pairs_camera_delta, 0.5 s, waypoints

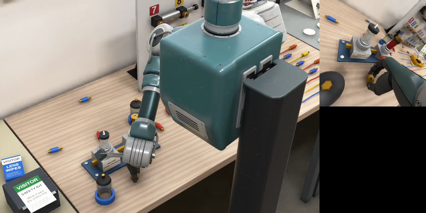R -76 205 1514, 0 78 63, -3 -63 78, 18, tips 15 29 124, 24 62 125, 7 62 125, -10 42 57, -21 41 52. Base. Camera 1136, 1 -78 -63

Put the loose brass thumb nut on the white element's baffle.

position x=-25 y=-100 z=-56 rotation rx=+0.3 ry=-13.0 rz=-10.5 grip=-16 thumb thumb_x=+1 thumb_y=+12 thumb_z=-3 index index_x=-1 index_y=-7 index_z=-2 middle middle_x=+0 middle_y=-6 middle_z=-2 ring ring_x=+0 ring_y=+0 ring_z=-1 little little_x=+0 little_y=+0 little_z=+0 | base forward=+0 left=+0 turn_left=+0.0
